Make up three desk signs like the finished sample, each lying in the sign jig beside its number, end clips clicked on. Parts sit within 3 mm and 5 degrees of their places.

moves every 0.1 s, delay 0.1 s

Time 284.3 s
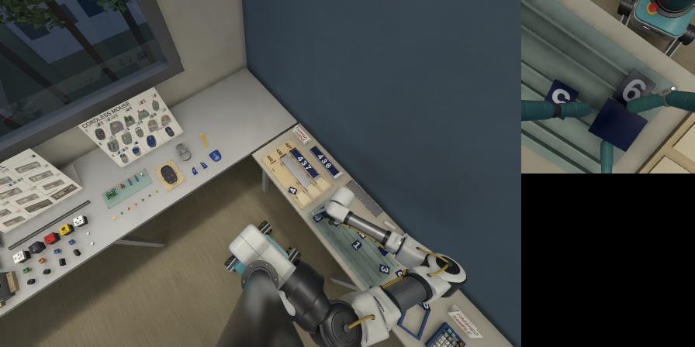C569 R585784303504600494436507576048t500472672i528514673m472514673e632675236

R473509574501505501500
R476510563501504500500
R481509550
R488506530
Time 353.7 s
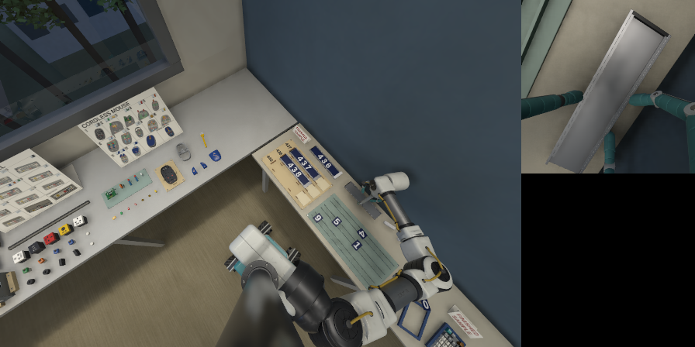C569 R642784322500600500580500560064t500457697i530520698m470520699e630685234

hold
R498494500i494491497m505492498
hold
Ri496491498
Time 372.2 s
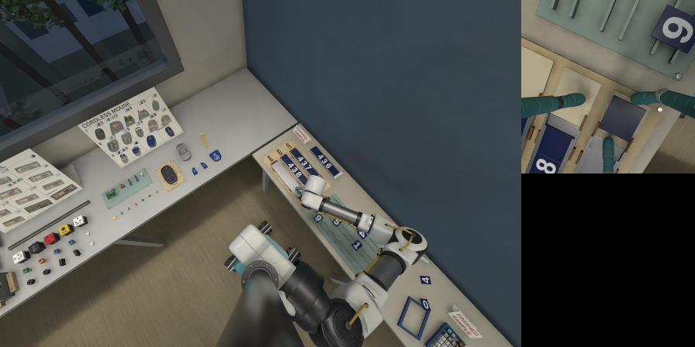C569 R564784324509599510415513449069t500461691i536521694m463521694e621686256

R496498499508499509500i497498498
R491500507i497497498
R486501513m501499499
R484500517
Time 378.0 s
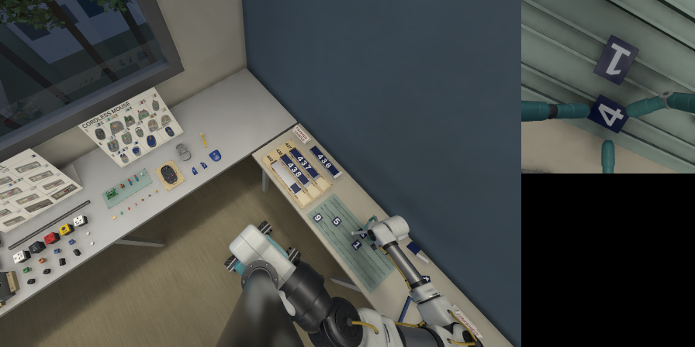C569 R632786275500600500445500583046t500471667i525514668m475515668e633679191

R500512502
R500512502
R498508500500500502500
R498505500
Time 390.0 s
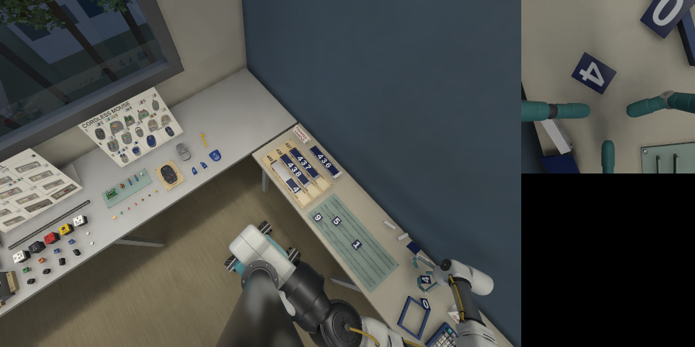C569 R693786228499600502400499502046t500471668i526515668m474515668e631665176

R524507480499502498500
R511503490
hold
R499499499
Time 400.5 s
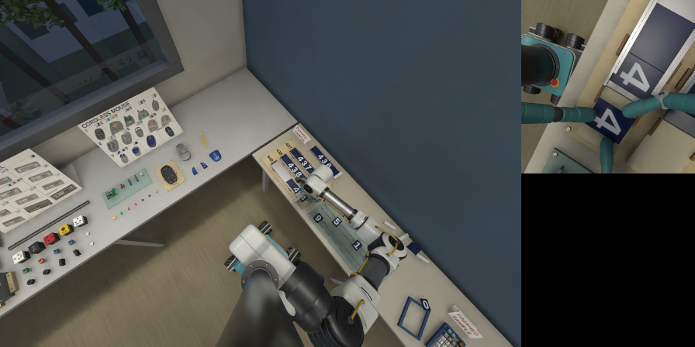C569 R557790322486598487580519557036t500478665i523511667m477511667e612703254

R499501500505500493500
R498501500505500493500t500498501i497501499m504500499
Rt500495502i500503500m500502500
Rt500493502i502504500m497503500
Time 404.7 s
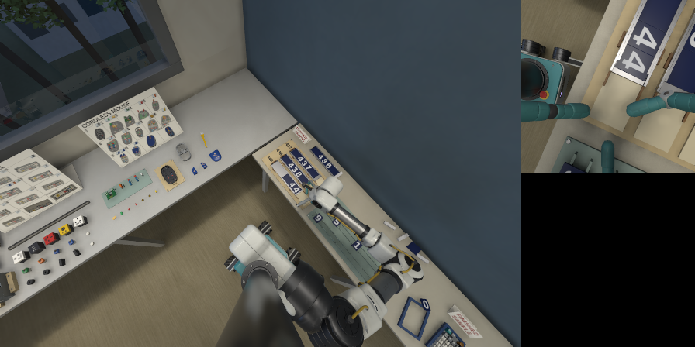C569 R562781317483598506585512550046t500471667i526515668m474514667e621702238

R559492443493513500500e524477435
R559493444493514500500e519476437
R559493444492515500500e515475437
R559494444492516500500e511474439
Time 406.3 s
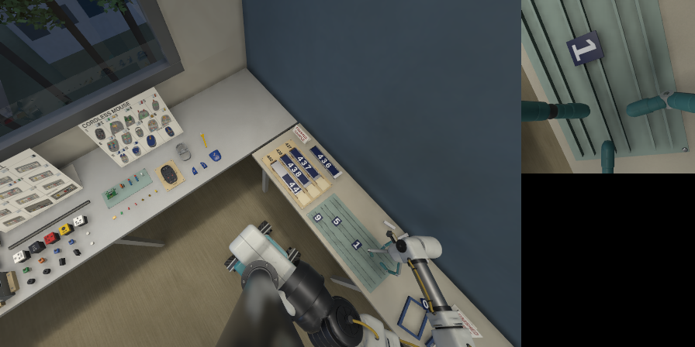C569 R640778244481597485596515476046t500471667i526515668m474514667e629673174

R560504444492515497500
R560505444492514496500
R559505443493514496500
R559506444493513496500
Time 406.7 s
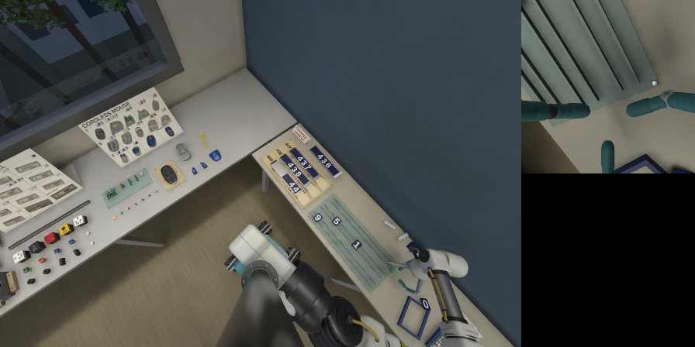C569 R660780226481596480591509459046t500471667i526515668m474514667e628671170

R559507443494512497500e503505509
R559509444494511497500e505507516
R557511445495509497500
R548512453496507497500
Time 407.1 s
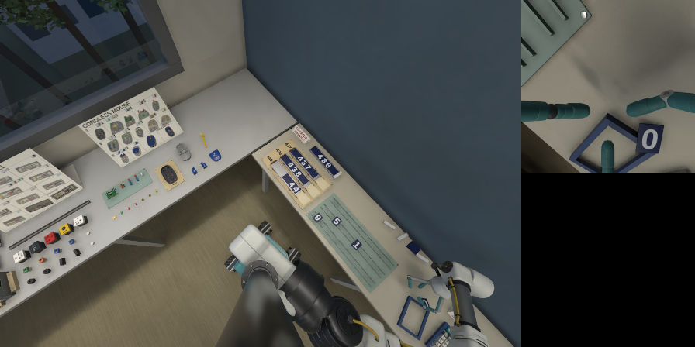C569 R679783207480595476584504447046t500471667i526515668m474514667e628672172

R537511463497505497500
R522507478
R510503489
hold
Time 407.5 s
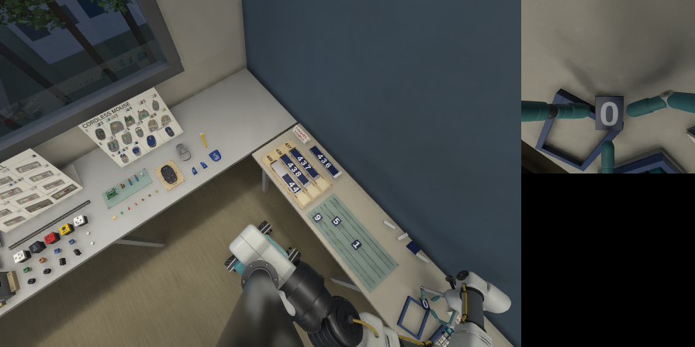C569 R691787196480595475581501442046t500471667i526515668m474514667e629676178

R499498499499500499500
hold
R498498500
R497501500500500499500
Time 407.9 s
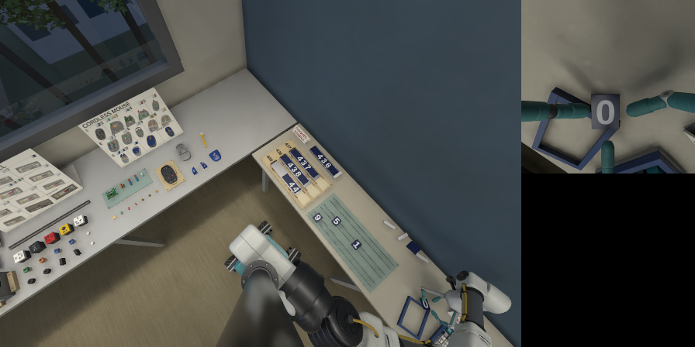C569 R692787196481595474581500442046t500471667i526515668m474514667e629676179

R494506498501501499500
R493510497502501499500
R493511497
R495509498
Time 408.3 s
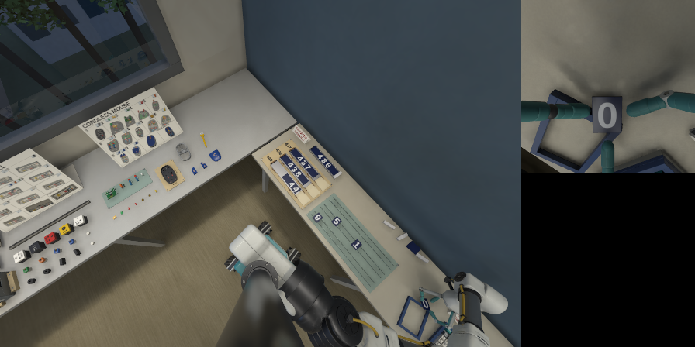C569 R691789195482595475581500441046t500471667i526515668m474514667e629677178

R496506498
hold
R498500500
hold
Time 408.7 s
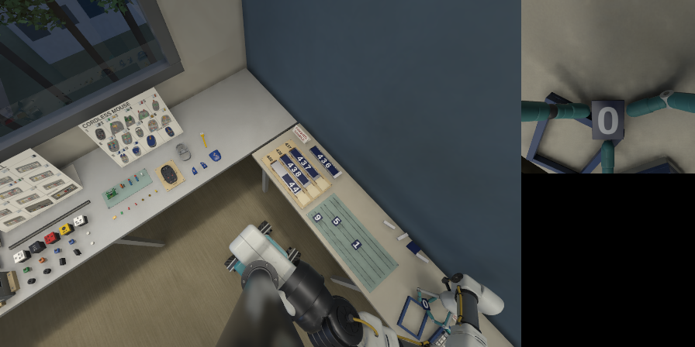C569 R690792194482595476581500441046t500471667i526515668m474514667e629678177

Rt500503500i497499500m502499500
Rt500505500i495498500m504498500
Rt500505500i495498500m504498500
Rt500501500i500499500m504498500
Rt500502499i498498498m502499499
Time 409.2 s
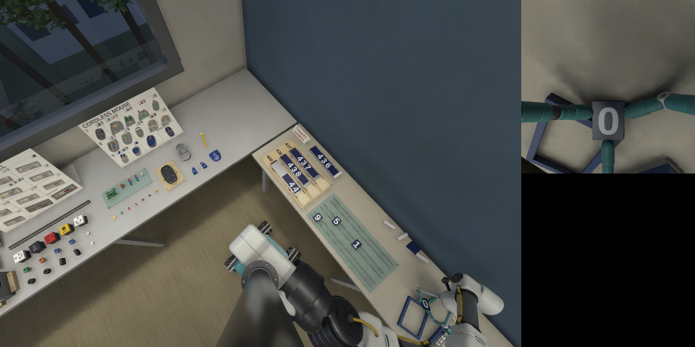C569 R690792195482595476581500441039t500475668i522513668m477513667e629678178

Rt500504498i495496497m504498498
Ri494497497
Ri494497498m504498499
Rt500503499m504498499
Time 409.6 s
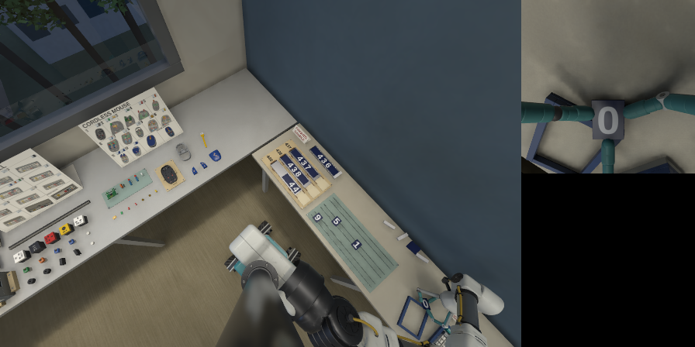C569 R690792195482595476581500441037t500476667i522513667m478513667e629678178

hold
R498497500
R499494501
R499489501
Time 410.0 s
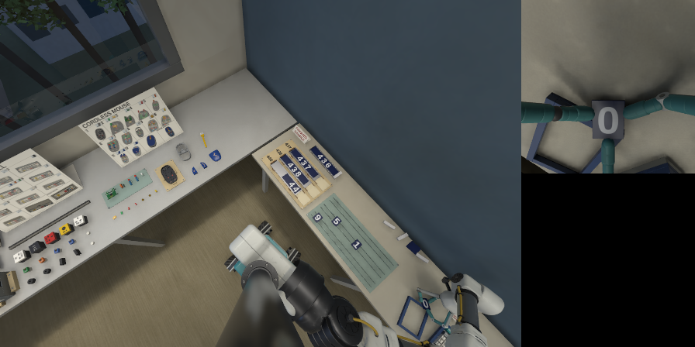C569 R690792195482595476581501441036t500477666i522513667m478512667e629678178

R500484501
R499480501
R499484501
hold
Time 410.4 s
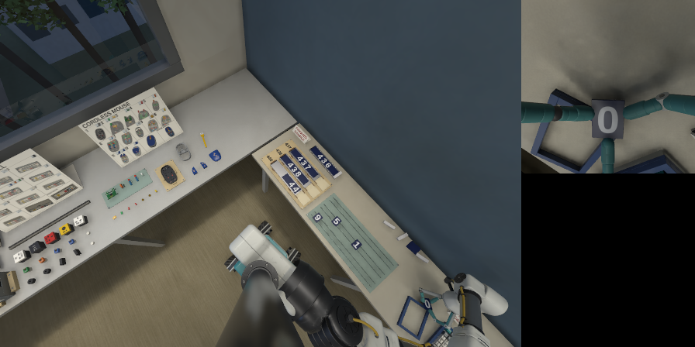C569 R691788195482595476581500441036t500476667i522513667m479512667e629676176

hold
R498497500
hold
Ri496496498m504498498
R492496506500499500500
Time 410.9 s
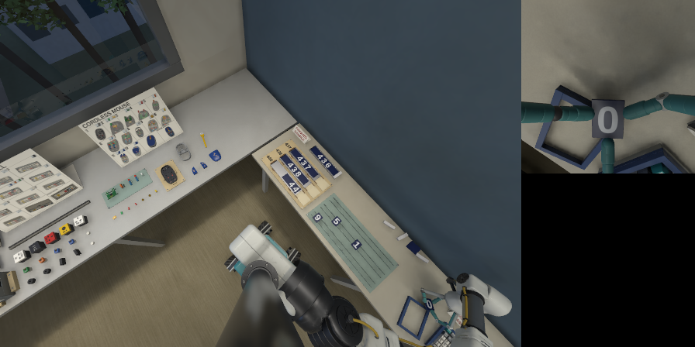C569 R691786195482595476581500441036t500476667i522513667m479512667e629675175

R481491517501496500500
R467488531503491501500
R454486542504486502500
R445487550505482503500e496488486
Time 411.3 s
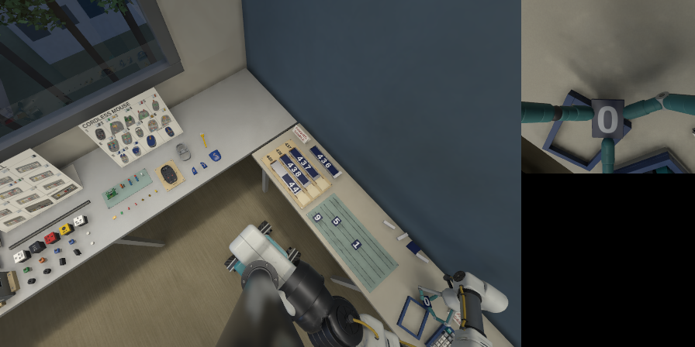C569 R686784199483596476583501444036t500476667i522512667m479512667e627673172

R441489555506478503500
R439491557506476503500
R438492557507474504500
R439493557507472504500
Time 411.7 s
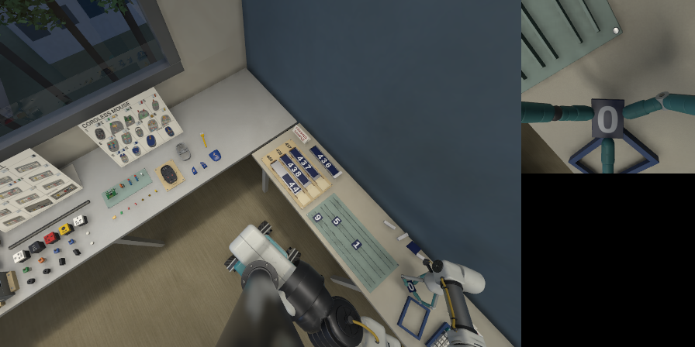C569 R667780219486597478594506468036t500476667i522512667m479512667e626669168

R439494557507470504500
R439495557507468503500
R439496556507467503500
R438497556507466503500e507511522
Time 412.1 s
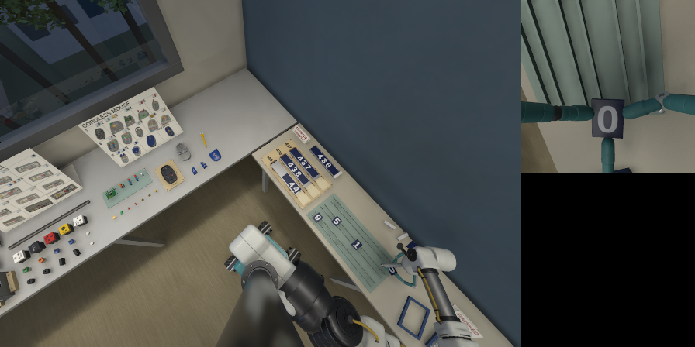C569 R648779237490598481599511502036t500476667i522512667m479512667e628672171

R438498556507465503500
R439498557507464503500
R439499557507464502500
R439500557506464502500
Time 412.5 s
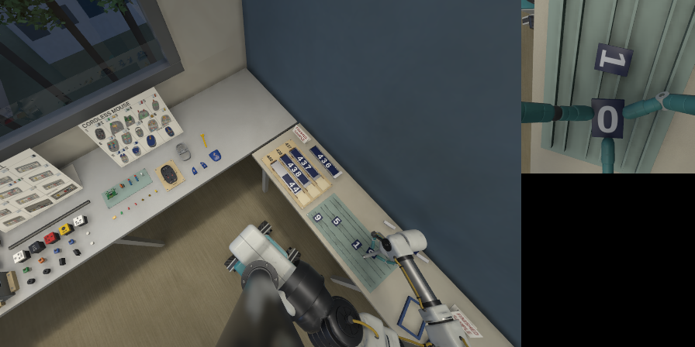C569 R629779255493599485591512540036t500476667i522512667m479512667e630678181

R438501557506464501500e506521546
R439502556505464501500
R439502557505464500500
R439503556505465500500
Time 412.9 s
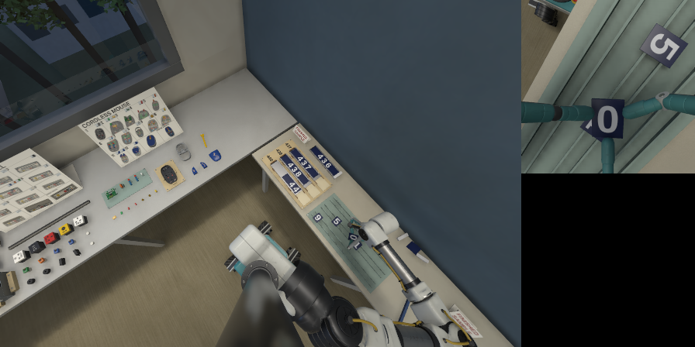C569 R613779271497599489571510570036t500476667i522512667m479512667e632683193

R439504556505466500500
R439505556504467499500e491520566
R439506556503469499500e487518570
R440507557503471499500e482516572
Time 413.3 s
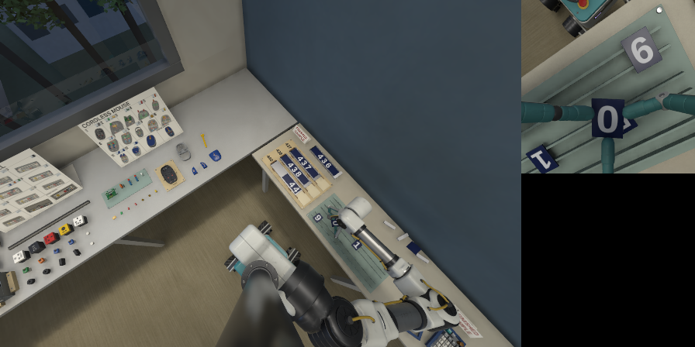C569 R594781290500600493539506592036t500476667i522512667m479512667e631691213

R440508557503473499500
R440509556503475499500
R440511555502477498500t500504498i496496498m502498499
R445512551502480498500
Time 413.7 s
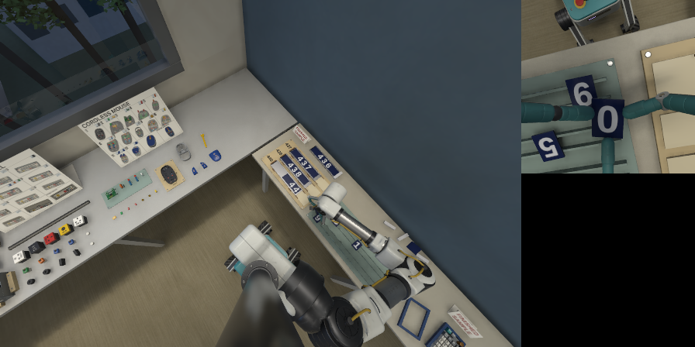C569 R575784308503600496508504600036t500476667i522512667m479512667e624697237

R454512543501485499500e469508550
R468510529501490499500
R482506516
hold
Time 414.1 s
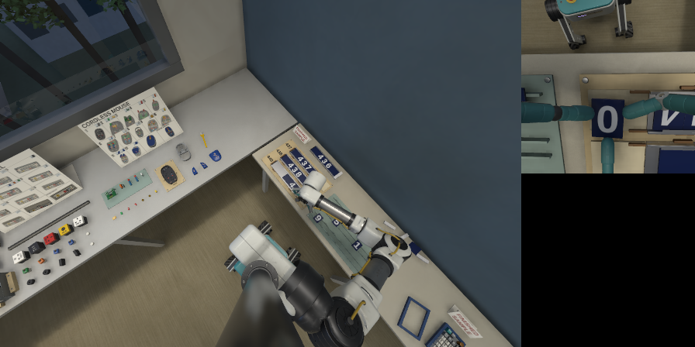C569 R561788322505600497489503599036t500476667i522512667m479512667e614700254

hold
hold
R500502500496500504500
R500504500492499507500
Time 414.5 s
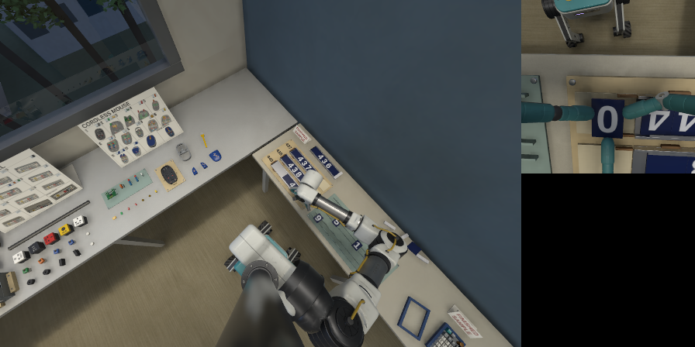C569 R559789324506600498488502599036t500476667i522512667m479512667e613701256

R500505500492499507500
R499504501
R499502501
R500501501
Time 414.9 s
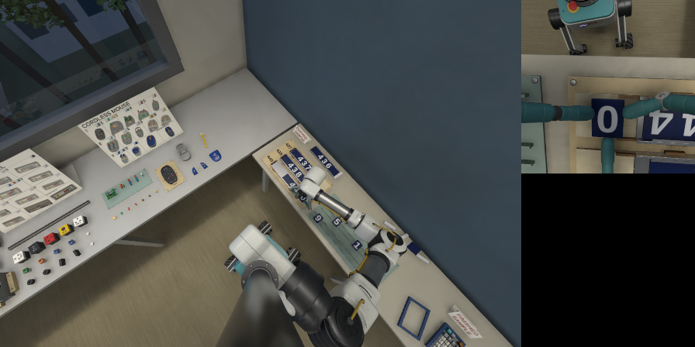C569 R559791323499600491486509599036t500476667i522512667m479512667e612701257

R500501501502500497500
R500501500504500494500t500503498i498497499m502499499
R499501500504500494500t500501500i499499500m501500500
Rt500499500i500501500m499501500
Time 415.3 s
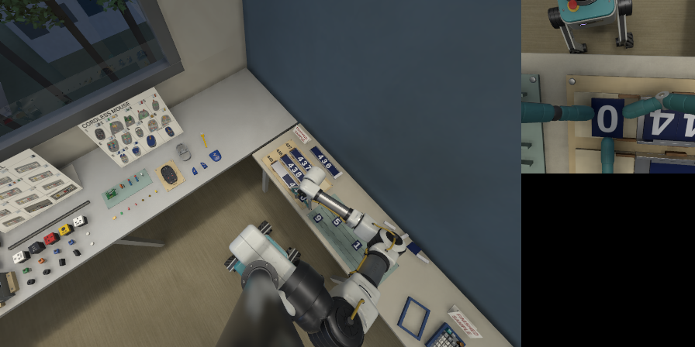C569 R559791324501600492486508599036t500476667i522512667m479511666e612701257

Ri501501500m498501500
Rt500498500i502502500m497501500
Rt500497500i503502500m497501500
Rt500497500i503502501m498502500
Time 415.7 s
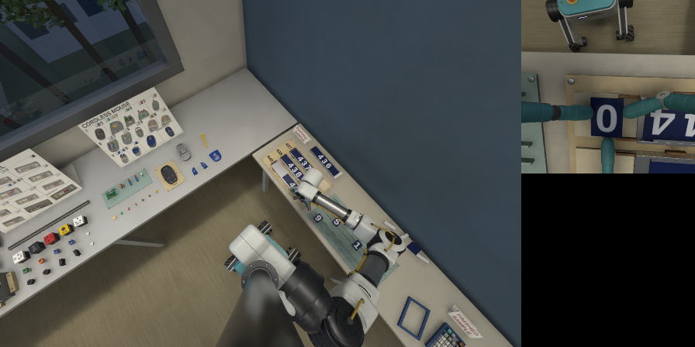C569 R559791324504600495487506599039t500475667i523512667m478512666e611701257

Ri503502501
hold
R499497500
R499496500501500500500i502502501
R500495500507500502500
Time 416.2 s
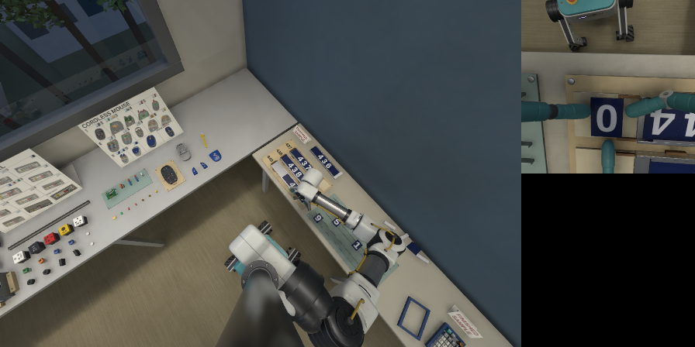C569 R559791324504600494487506599044t500472667i525514667m476514666e611701257

R502495499513500504500i500500501m499500500
R503496498519500505500t500499500i499499500m499500501
R502497499520500505500
R496498505515500504500
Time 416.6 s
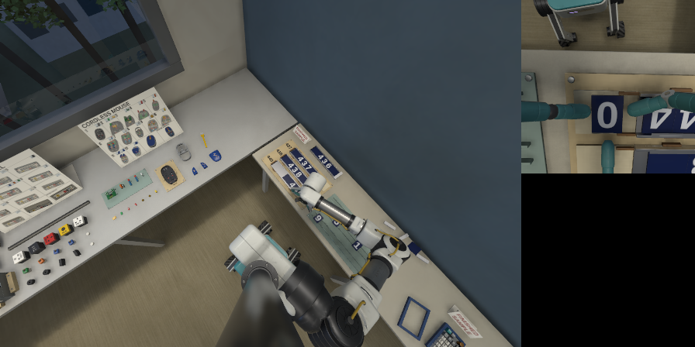C569 R560790324501600505487495599046t500471667i526515668m475514667e615702250

R490499512
R486499517e494502510
R485500517e493501515
R489499512
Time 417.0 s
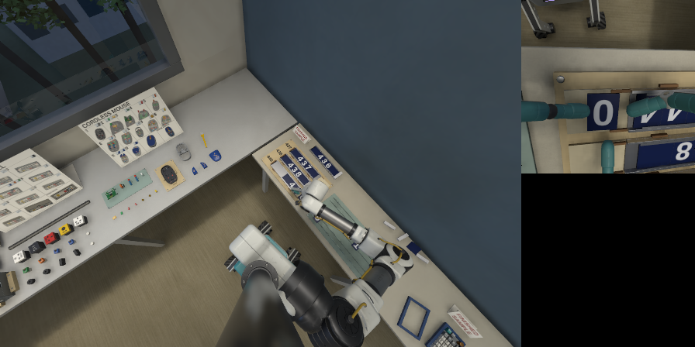C569 R558790329497598518487482597046t500471667i526515667m475514667e616705245

hold
hold
hold
hold
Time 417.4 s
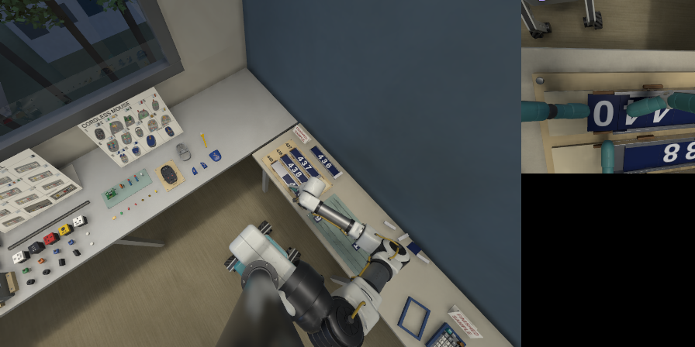C569 R555789331497598518487481597046t500471667i526515667m475514667e615704248

R495499507501500500500
R491499515
R486499521t500500501
R485499521
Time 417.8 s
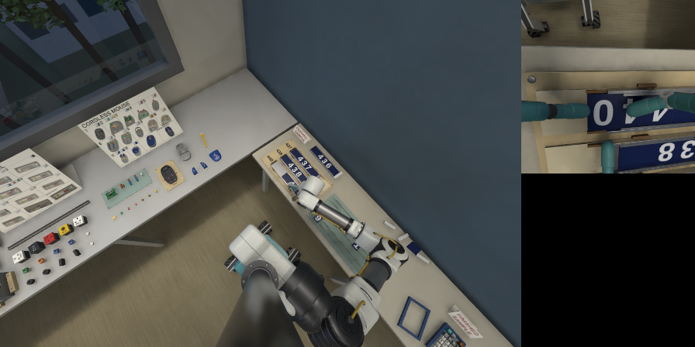C569 R553789335497598519487481597046t500471667i526515667m475514667e613705251

R488499515
hold
hold
hold
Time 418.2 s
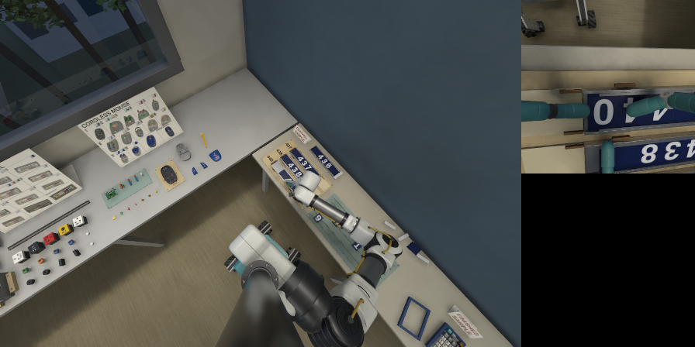C569 R551789338497598519487481597046t500471668i526515667m475514667e610705254

hold
R495499497
R491499494
R490499493
R491500495
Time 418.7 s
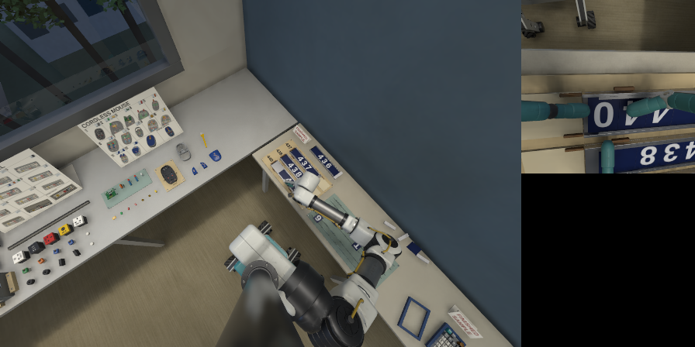C569 R550789337497598519487481597046t500471668i526515667m475514667e610706254

hold
R498499499
R501497500
R503494500
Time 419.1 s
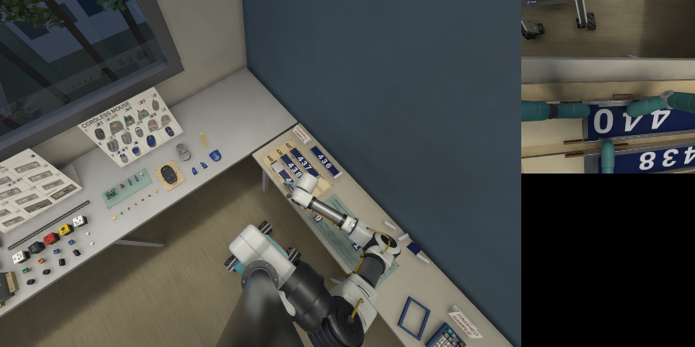C569 R548789336497598519487481597046t500471668i526515667m475514667e610706254

R503490501
R505487500t500503500i498499500m502499500
R515485493499501500500t500509500i493496500m507496500e514488491
R530485484499503500500t500501499i499500500m501500500e522485479
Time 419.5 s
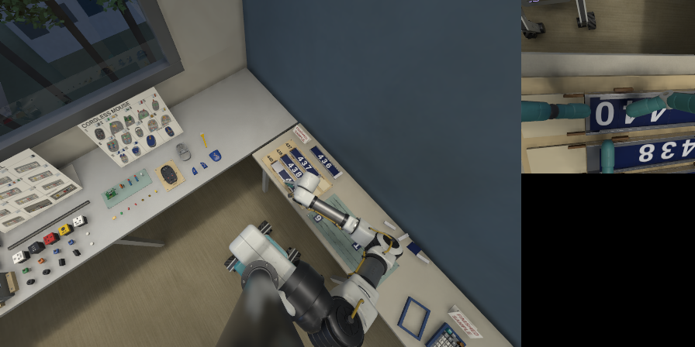C569 R550786336497598519487481597042t500473668i525514667m476514667e611705254

R548486474498507500500t500503498i495498498m504498498e531481466
R561487466497510500500t500503500i498499500m502499500e534481455
R569489461495512499500i496498501m504498501
R572490459495513499500t500504501i497498501m503498501
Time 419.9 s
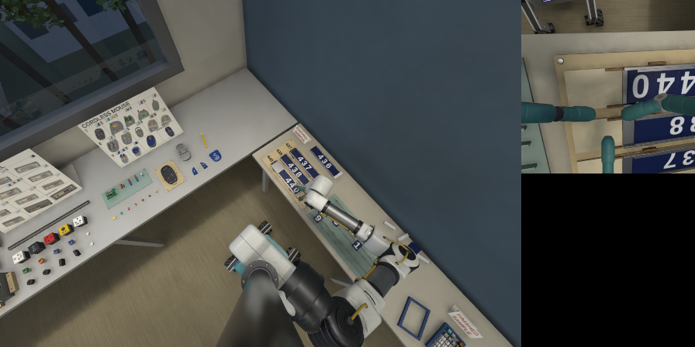C569 R565783328499598517495483598031t500479667i520511667m481511667e619700245

R572492459494515499500t500501500i499499500m501499500
R572493459494516498500t500504498i496497498m504498498e523479450
R572494460494518498500t500501500i499499500m501500500e519479453
R572495460494518497500t500503499i497498499m503498499e516479455
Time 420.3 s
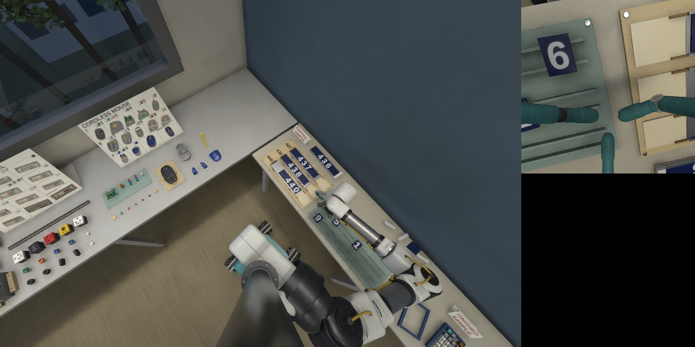C569 R589780315502599511511488599023t500483666i516509666m484509666e628694228

R572497460494519497500t500499501i500500501m500500501e513480457
R573497460494519497500
R573498460494520496500i501501501
R573499459494520496500
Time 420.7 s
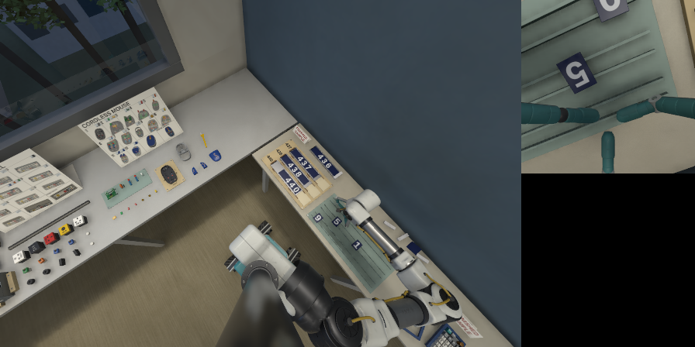C569 R613779302506600504531494595023t500482667i515509667m485509667e632688215

R572501459494520495500
R572501459495520495500e503487471
R572502459495519495500e502488475
R572503459496519495500e501490478
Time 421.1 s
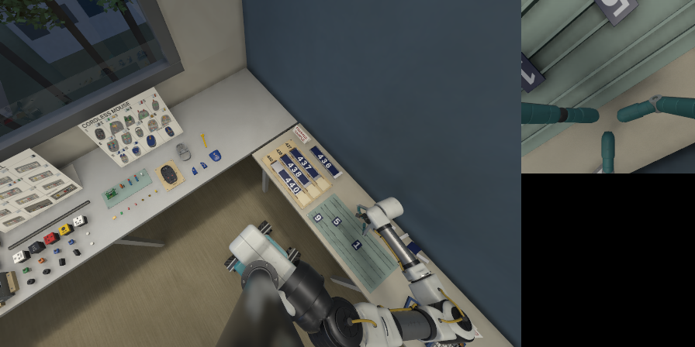C569 R637780288511599496551498586023t500482667i516509667m485509667e634684204

R572504460496518494500e500492482
R573505459497518494500e500493485
R573506459497516494500
R573507459497515494500
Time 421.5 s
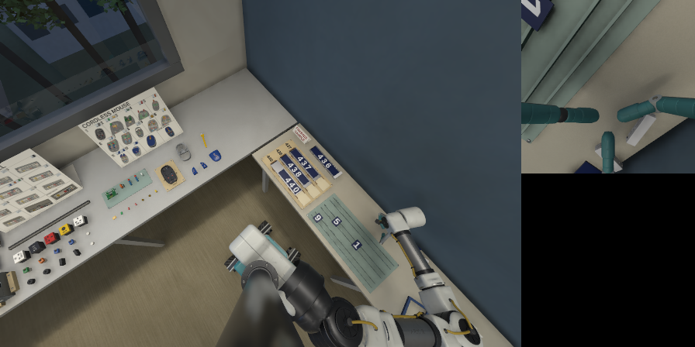C569 R661782275515598489567498574023t500482667i516509667m485509667e634681198

R572509460497513494500
R570510460498512495500
R559511465498509496500
R546511472499507497500e500503507
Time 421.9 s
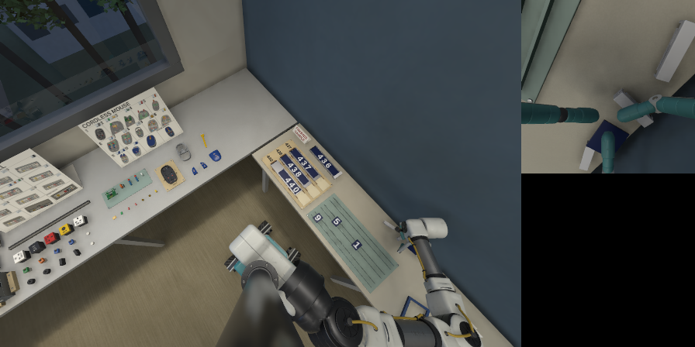C569 R684786262518597484578496563023t500482667i516509667m485509667e633681196

R527507484
R513503493
R503500498500500498500
hold
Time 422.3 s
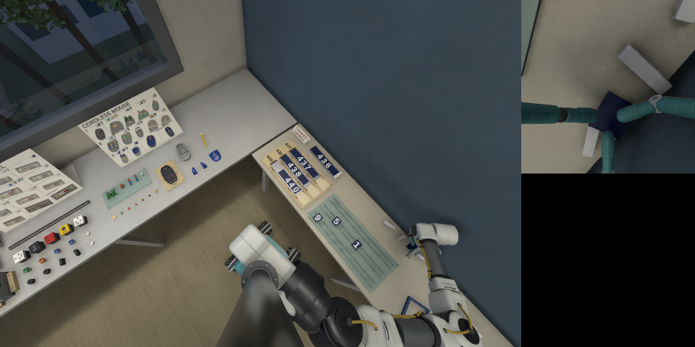C569 R694788256518597482580496559023t500482667i516509667m485509667e633681198

hold
hold
R500502501
R501506501500501500500
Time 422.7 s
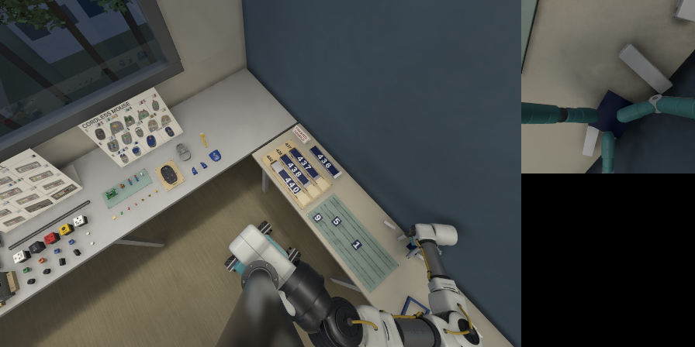C569 R694788256520596483580494560023t500482667i516509667m485509667e633681198

R502508501
R501507500
R500505499
hold
